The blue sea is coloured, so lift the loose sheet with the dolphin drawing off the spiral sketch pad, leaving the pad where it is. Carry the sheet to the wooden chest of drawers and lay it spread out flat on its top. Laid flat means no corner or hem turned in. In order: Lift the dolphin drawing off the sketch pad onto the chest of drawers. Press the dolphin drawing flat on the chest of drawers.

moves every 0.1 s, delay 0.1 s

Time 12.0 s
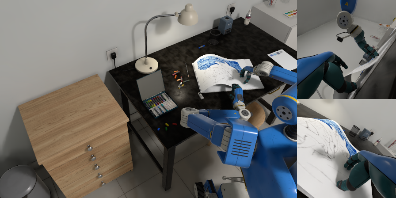C549 R656807559483599501492498600047t515516625i521577625m504579625e731757480 L628798525482552583487583446032t515486624i516420626m506456574e551779458

Rm500501502 L497500524501500500500t500495500i500505500
L496500528501500500500t500495500i500506500e503493506
L496500529502501501500i500506500e504492507
Rm501500501 L496500527t500495500i500506500e504494506
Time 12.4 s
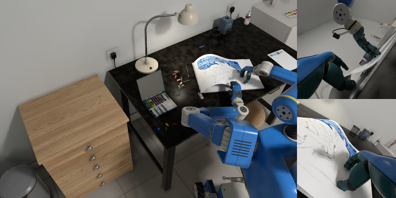C549 R656806559483598501492498600047t515516625i521577625m504579626e731757480 L627798534482551584487584447022t516479625i516427626m506456574e552778460

L497500522501500500500t499495500i499506500e504497504
L498500514t499495500i499506500e503498503
L499500507t500494500i500506500
Lt500494500i501507500
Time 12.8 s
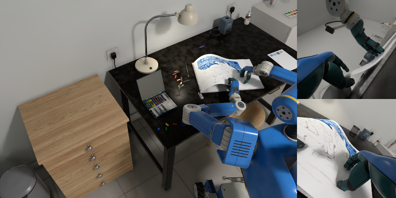C549 R656807559483598501492498600047t515516625i521577625m504578626e731757480 L626798543482549585487585448013t515473625i515434626m506456574e554776462

Rm500500501 L499499500t500495500i501507500
Lt500494500i501507500
Lt500494500i501507500
Lt500494499i501507499
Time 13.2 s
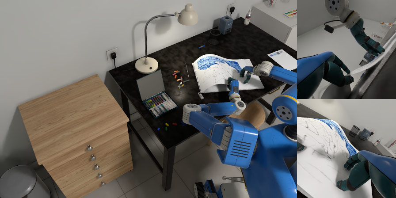C549 R656807559483598501492498600047t515516625i521577625m504578626e731757480 L626798543482549585487585448003t515467625i516442626m506456574e554776462

Lt500494500i501507499
Lt500494500i501506499
hold
Rm500499500 Lt500492499i501505498
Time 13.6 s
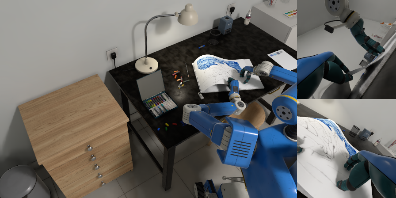C549 R656807559483598501492498600047t515516625i521577625m504578626e731757480 L626798543482549585487585448000t515461625i517448626m506456574e554776462

Lt500493499i500503499
Lt501490496i501509497m500500499
Rm501499501 Lt501483493i502517493m500500497
Lt502478490i504523490
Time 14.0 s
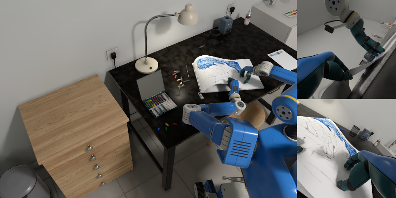C549 R656807559483598501492498600047t515516625i521577625m504579625e731757480 L626798543482549585487585448000t515459626i517446626m506456574e554776462

Rm501498501 Lm500500497
Lm500500497
R498504497 Lm500500497
R499499497 Lm500500497
